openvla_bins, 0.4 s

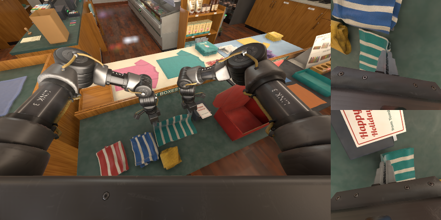R 166 20 742, 22 64 73, 33 66 -68, 3. L -65 88 692, 11 69 71, -33 -65 68, 3. Base. Head 0 54. Camera 1503, 0 -58 -81

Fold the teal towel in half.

117 123 172 135 125 130 10 117 124 173 128 128 128 10 128 128 128 128 128
